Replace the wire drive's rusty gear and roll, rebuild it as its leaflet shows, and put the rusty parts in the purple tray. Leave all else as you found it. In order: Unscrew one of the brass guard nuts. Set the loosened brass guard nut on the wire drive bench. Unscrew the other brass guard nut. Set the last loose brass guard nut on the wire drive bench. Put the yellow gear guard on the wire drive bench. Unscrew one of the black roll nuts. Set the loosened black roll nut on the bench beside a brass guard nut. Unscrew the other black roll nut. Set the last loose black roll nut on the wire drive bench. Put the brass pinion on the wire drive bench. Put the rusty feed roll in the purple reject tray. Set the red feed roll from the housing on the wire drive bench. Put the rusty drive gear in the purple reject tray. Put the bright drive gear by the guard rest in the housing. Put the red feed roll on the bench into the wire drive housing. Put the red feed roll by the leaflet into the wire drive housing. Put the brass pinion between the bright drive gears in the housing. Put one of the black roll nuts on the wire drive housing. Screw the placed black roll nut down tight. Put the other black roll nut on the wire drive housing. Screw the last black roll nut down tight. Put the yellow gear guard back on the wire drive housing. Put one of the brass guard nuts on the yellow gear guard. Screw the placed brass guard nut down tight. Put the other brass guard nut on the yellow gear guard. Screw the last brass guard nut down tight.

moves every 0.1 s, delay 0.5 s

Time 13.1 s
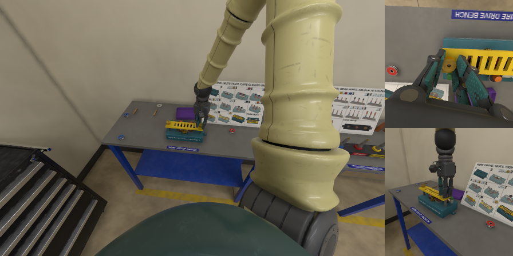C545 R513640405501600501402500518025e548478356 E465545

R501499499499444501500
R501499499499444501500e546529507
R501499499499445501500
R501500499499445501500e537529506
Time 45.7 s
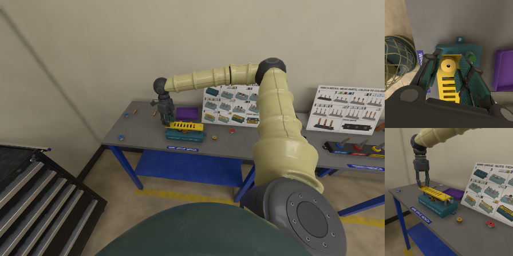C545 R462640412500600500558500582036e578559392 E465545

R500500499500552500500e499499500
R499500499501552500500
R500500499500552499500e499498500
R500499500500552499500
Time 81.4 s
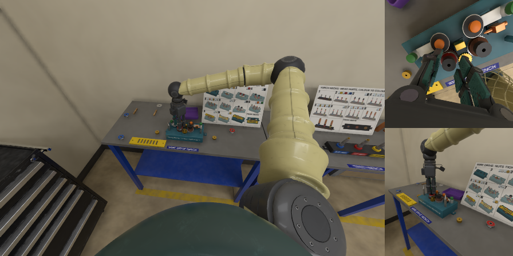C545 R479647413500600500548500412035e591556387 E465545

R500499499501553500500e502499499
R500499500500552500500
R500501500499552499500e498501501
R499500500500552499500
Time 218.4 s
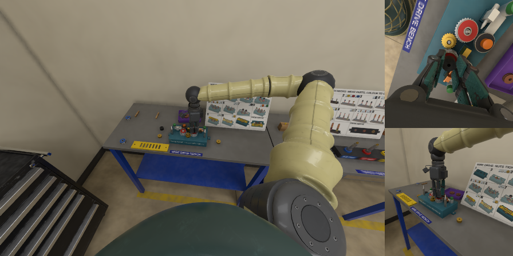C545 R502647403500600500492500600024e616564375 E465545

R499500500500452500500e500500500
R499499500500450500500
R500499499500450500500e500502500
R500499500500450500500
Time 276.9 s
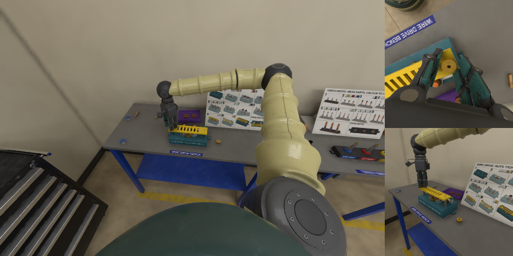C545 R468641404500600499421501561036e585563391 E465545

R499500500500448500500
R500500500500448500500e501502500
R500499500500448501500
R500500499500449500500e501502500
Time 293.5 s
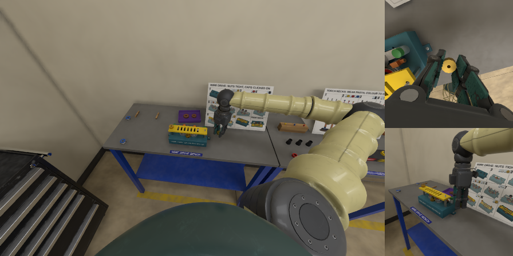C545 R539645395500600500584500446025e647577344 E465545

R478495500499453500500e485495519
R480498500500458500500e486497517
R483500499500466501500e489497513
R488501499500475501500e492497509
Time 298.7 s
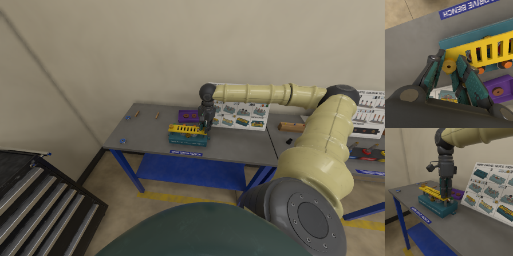C545 R518641397500600500438500579024e633572361 E465545

R500499500500464500500
R499499500500452500500
R499500499500448500500
R500500499500447500500
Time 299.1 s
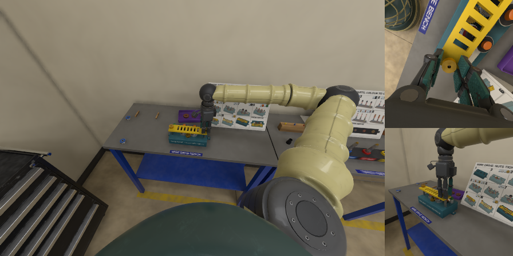C545 R519641396500600500496500600035e633572361 E465545

R500499500500447500500
R499499500500448500500e499503502
R499500499500448500500
R500500499500448500500
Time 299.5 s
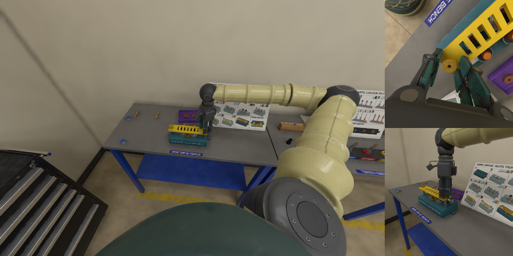C545 R519641397500600500445500583036e633571361 E465545

R500499500500448500500
R499499500500448500500
R499499499500448500500
R500500499500448500500
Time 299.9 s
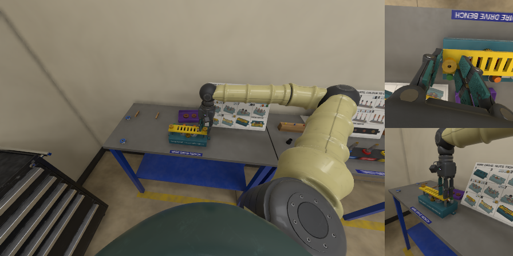C545 R519641397500600500402500519036e633572361 E465545

R500499499500448500500
R499499500500448500500
R499500500500447500500
R499500499500448500500e501503501
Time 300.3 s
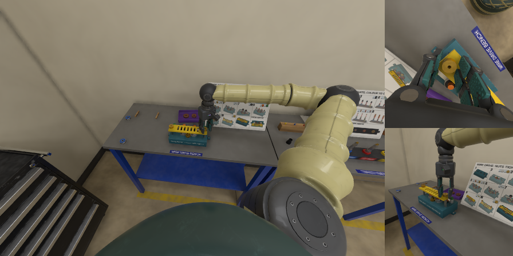C545 R519641397500600500417500444036e633571361 E465545

R500499499500449500500
R500500499500448500500
R499499500500448500500
R499499500500448500500
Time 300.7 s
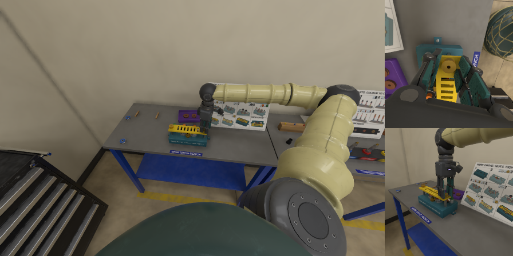C545 R519641397500600500481500402036e632571361 E465545

R500500499500449500500
R500499499500448500500
R500499500500458500482
R499500500499477500500
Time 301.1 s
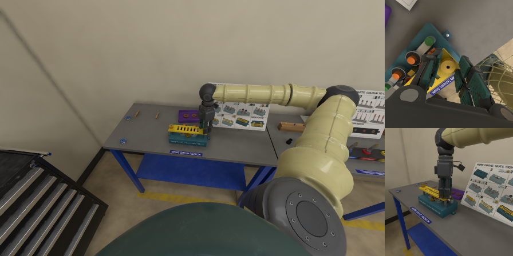C545 R519641397500600500557500418036e632571361 E465545

R499500499499492500500
hold
hold
hold
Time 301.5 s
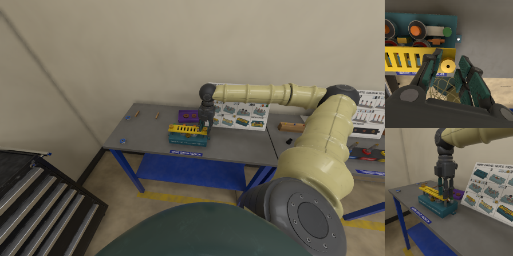C545 R519641397500600500598500479036e632571361 E465545

hold
R500500499500522500500
R500500499500543500500e502503499
R500500499501551500500
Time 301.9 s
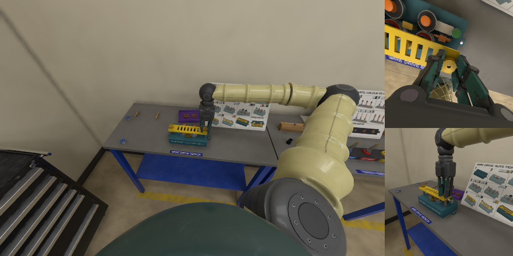C545 R518641397500600500600500492025e632571361 E465545

R500500499501551499500
R500499499500551499500
R500499499500551500500
R500499499500550500500
R500499499500550499500
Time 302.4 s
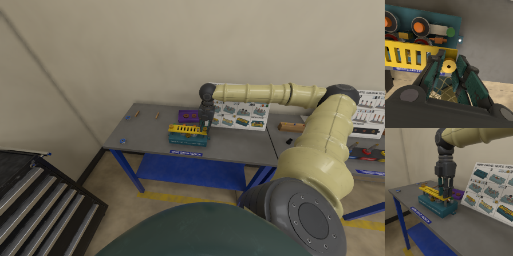C545 R518640397500600500589500454025e633571361 E465545

R500499499500550499500e501502501
R500499499500551499500
R500499499500551499500
R500499499500551499500
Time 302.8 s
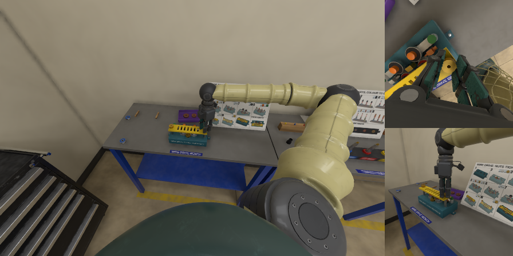C545 R519640397500600500532500405025e633571361 E465545

R500499499500551499500
R500499499500550499500
R500499499500550499500
R500499499500551499500
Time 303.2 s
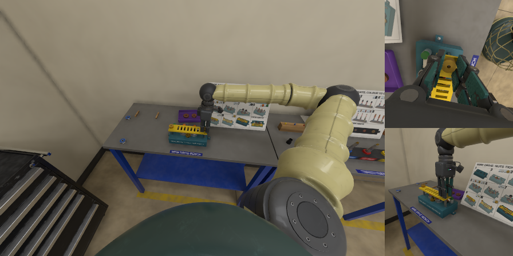C545 R518640397500600500458500409025e633571361 E465545

R500499499500551499500e500503501
R500499500500550499500
R500499500500550499500
R500499500499550499500
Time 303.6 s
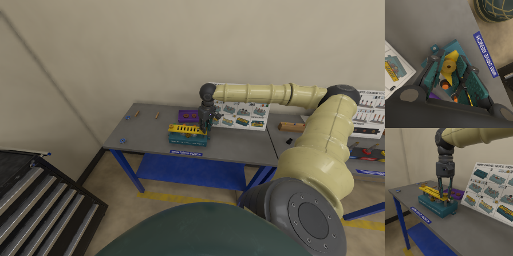C545 R518641397499600500407499464025e633571361 E465545

R500499500499551499500
R500499499500550499500
R501499499500551499500
R501499499500549499515
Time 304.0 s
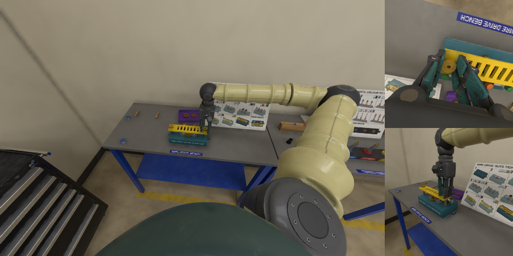C545 R518640397499600500407499538025e633571361 E465545

R501499499500532499511
R500499499499508499500
R499500500499482500500
R499500500500461500500e501503501
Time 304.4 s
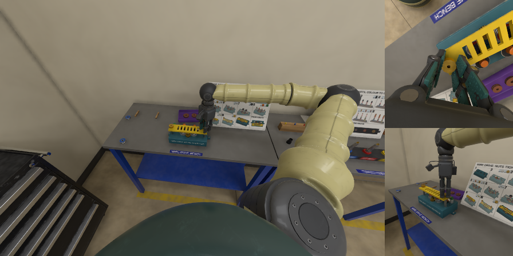C545 R518640397499600500459500591025e633571361 E465545

R499499500500451500500
R500500499500448500500
R499499500500447501500
R499499500500447501500
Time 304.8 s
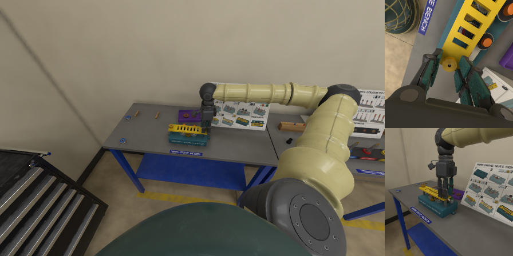C545 R519640397500600499490501600036e632570361 E465545

R500499499500448500500
R500500499500449500500
R499500499500448500500
R499499500500448500500
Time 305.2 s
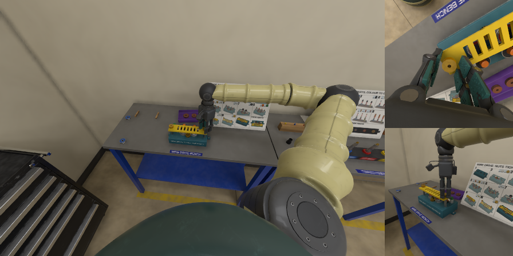C545 R519640397500600500426500568036e633571361 E465545

R500499500500448500500
R500500499500448500500e501503500
R499500499500448500500
R499500499500448500500
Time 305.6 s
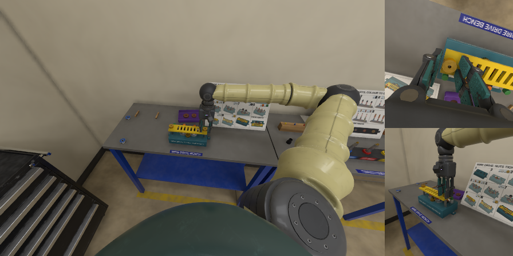C545 R519640397500600500400500496036e633571361 E465545

R499499500500448500500
R500499500500448500500
R500499500500448501500
R500500499500448501500
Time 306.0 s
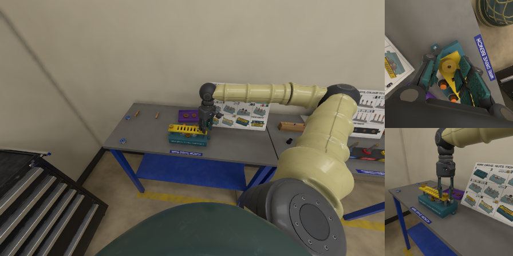C545 R519640397500600500432500426036e632571361 E465545

R500500499500449500500e500502501
R499499499500449500500
R499500499500447500500
R499499500500448500500
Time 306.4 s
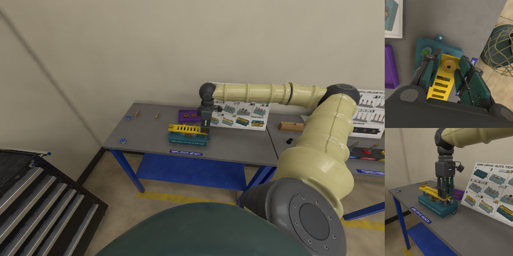C545 R519640397500600500505500400036e633570361 E465545

R500499500500449500482
R500500499500463500500
R500500499500482500500
R500499500500509500500
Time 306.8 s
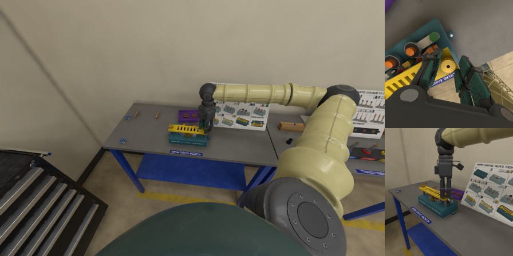C545 R519641396500600500574500433036e633571361 E465545

R500499500500534500500
R500499500500547499500
R500499500500552499500
R500499499500551499500
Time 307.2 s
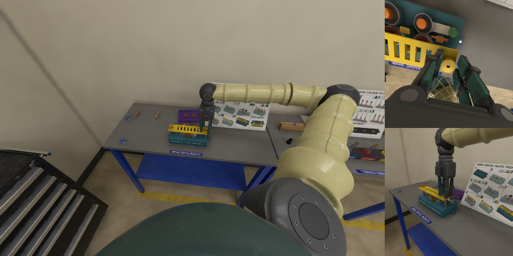C545 R518640397500600500599500489025e633571361 E465545

R501499499500551499500
R501499499500551499500
R501499499500550499500
R501499499500551499500
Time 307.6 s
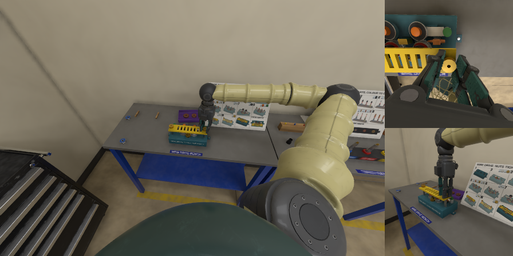C545 R518640397500600500582500442025e632570361 E465545

R500499499500551499500
R500499499500551499500
R501499499499551499500
R501499499499551499500
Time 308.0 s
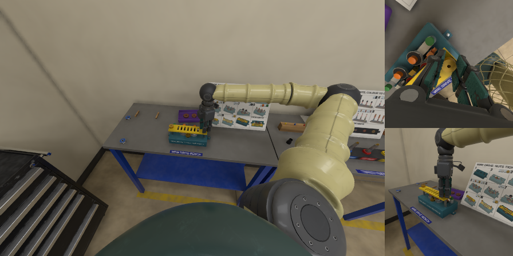C545 R518640397499600500519500402025e633570361 E465545

R501499499500550499500
R501499499500551499500
R500499499500551499500
R500499499500551499500
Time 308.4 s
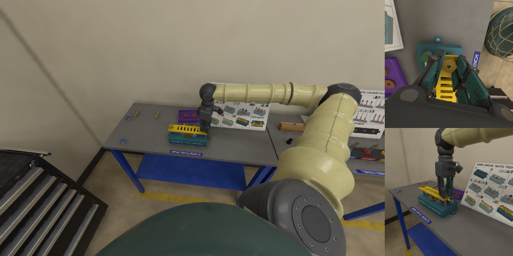C545 R518640397499600500446500416025e633570361 E465545

R500499499500550499500
R500499499500551499500
R500499499500550499500
R500499499500550499500
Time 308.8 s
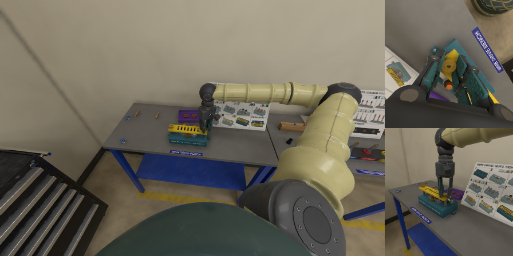C545 R518641397500600500403500476025e632569361 E465545

R500499499500550499500
R500499499500551499500
R500499499499551499500
R500499499499539499500
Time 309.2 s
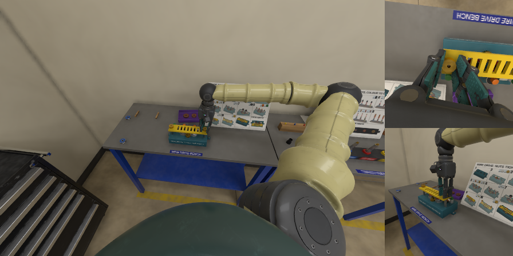C545 R518641397500600500414500550025e632569361 E465545

R500499499500518500500
R500499499500505500500
hold
Re500512500
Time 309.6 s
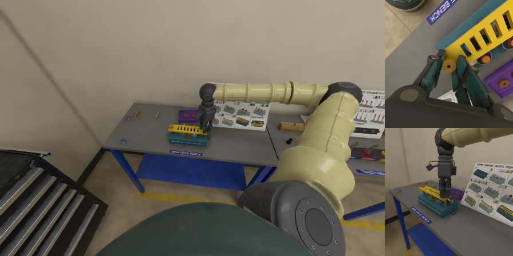C545 R518641397500600500472500596025e632568361 E465545

hold
hold
hold
hold
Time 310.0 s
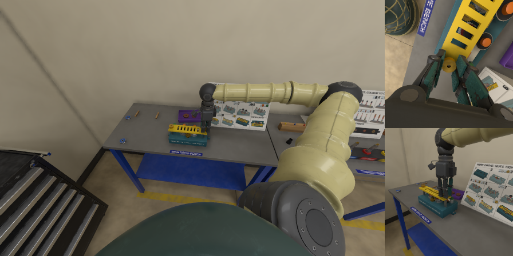C545 R518641397500600500498500600025e632568361 E465545

R500499499500498500514
R500499499500493500511
R500499499500476500500
R500499500500459500500
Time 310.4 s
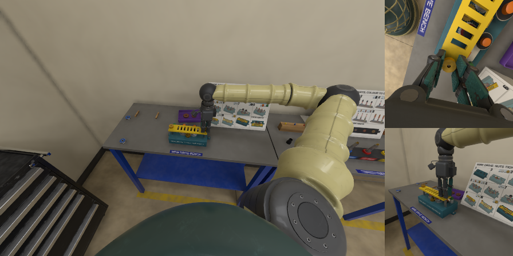C545 R518641397500600500498500600025e633571361 E465545

R499500500500452500500
R499500499500451500500
R500499499500450500500e500502501
R500499500500450500500
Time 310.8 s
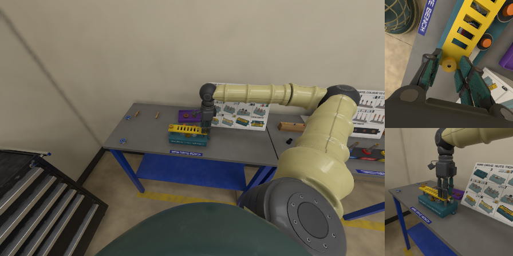C545 R519640397500600500489500599036e633571361 E465545

R500500500500450500500
R499500500500450500500
R499500499500451500500
R499499499500451500500
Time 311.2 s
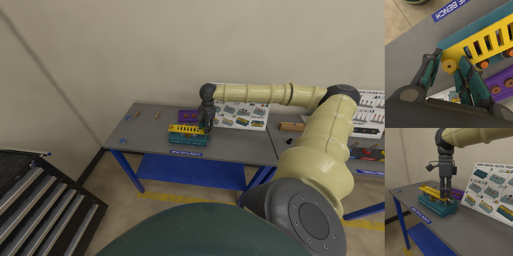C545 R518640397500600500426500567036e633571361 E465545

R500499499500450500500
R500500499500450500500e501504501
R500500500500450500500
R500500500500450500500
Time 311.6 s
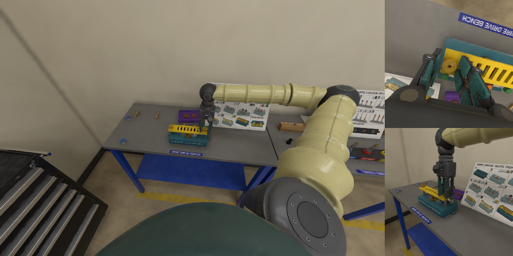C545 R519641397500600500400500499036e633571361 E465545

R499499500500450500500
R499499499500450500500
R499499499500451500500
R500500499500450500500
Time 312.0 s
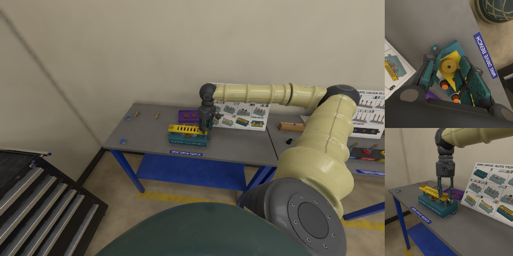C545 R519641397500600500428500431036e633572361 E465545

R500500499500450500500
R499499500500450501500
R499499500500451501500
R500499499500451500500
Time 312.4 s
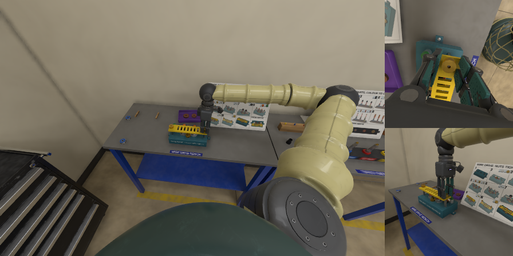C545 R519641397500600500495500400036e633571361 E465545

R500500499500450500500e500503501
R499500500500450500500
R500500500500450500500
R499499500500450500500
